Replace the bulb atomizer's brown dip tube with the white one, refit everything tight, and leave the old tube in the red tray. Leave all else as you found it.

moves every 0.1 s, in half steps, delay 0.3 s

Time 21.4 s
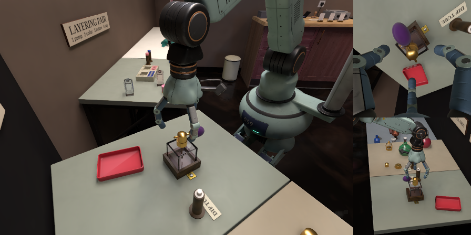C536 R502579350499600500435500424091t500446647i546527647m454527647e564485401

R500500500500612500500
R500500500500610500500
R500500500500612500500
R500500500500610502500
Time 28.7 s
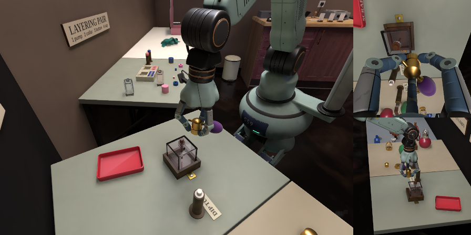C536 R518581351498600502600502495025t500479646i518510646m482510646e573479405

R576548505518550520500
R549574502516552524500
R523592498513552525500
R507594497511546525500
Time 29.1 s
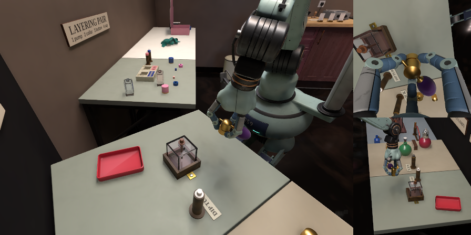C536 R535585353489598514593515467025t500479646i518510646m482510646e580476406

R500588498508538522500
R500570500503524515500
R500550500t500516492m517488490
R500528500
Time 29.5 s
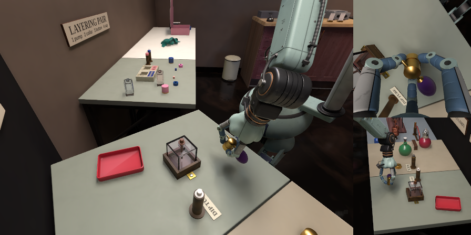C536 R540607353479593531569537438025t500479646i518510646m482510646e576486389

R500514500500500500500
R500504500
hold
hold
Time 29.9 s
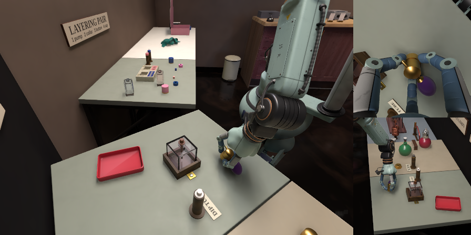C536 R540614353477592532566539435025t500480646i518510646m482510646e574489385

Rt500512495i486491493m513491493
R500498500t500504498i495497498m505497498
Rt500499500i501500500m499500500
R500498500t500497500i503502500m497501500
R500494500t500495500i504502500m496502500
R502488498t500482500i515509500m485509500
R505478493t500481500i516509500m484510500
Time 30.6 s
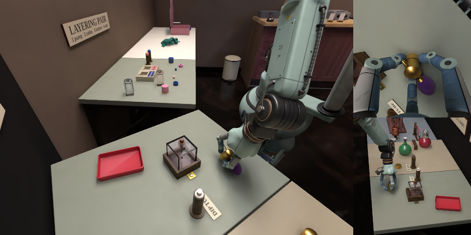C536 R540615353477592532566539435029t500478646i520511646m480511646e574490384

R509466487t500486500
R511452484i506504500m494504500
R512438482500502500500
R506414489492516500500
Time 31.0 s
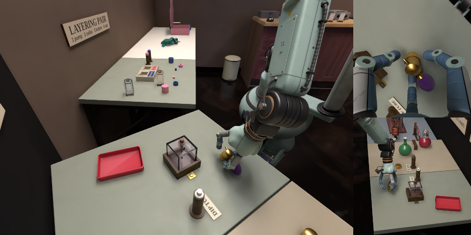C536 R541611352477592532566539435062t500460646i533519646m467519646e576487386

R491398496481532502500
R451412502473550501500
R412442503467562500500
R384476501468570498500
